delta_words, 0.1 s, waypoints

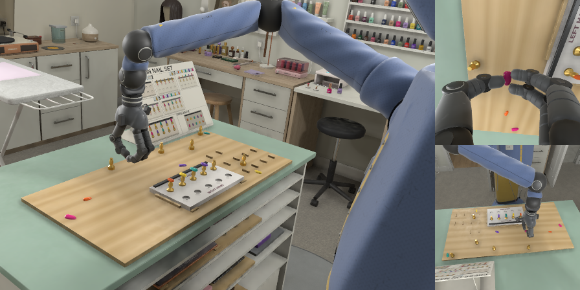R -221 562 1218, -2 100 0, 84 1 -55, 8, tips 0 -17 159, 15 15 161, -15 13 160. Base. Camera 1443, 4 37 93, 100 -9 0

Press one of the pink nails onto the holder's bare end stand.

R right 87 away 32 tipnear 1 cw 29 tipright 1 close 4t500501499i500499500m500499499 B500500500
